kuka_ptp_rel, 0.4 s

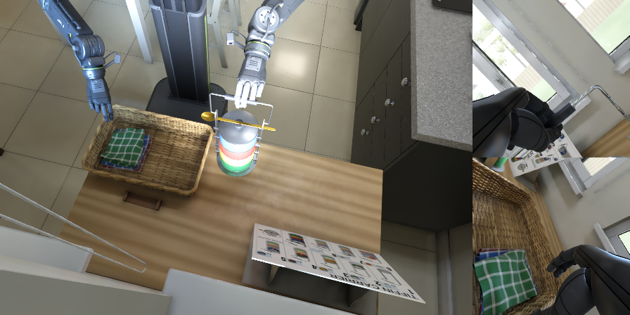R joints 17 26 -56 94 -1 -47 28, 464 -64 171, 18 -12 -97, 83 55 9, 56, tips 12 5 104, 20 73 105, 5 74 105, -8 34 55, -18 33 50. L joints -28 71 4 121 -7 -29 77, 493 379 405, 54 0 -84, -84 0 -54, 0, tips 14 -38 102, 20 -43 104, 5 -36 101, -8 -36 47, -19 -35 43. Torso joints 942. Base. Camera 945 436 1069, -42 -5 -91, -21 98 4

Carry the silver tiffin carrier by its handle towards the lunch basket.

R: GRIP(56.2)
L: PTP_REL {A1 -6.82, A2 3.14, A3 9.14, A4 2.48, A5 4.76, A6 -1.32, A7 -0.54}
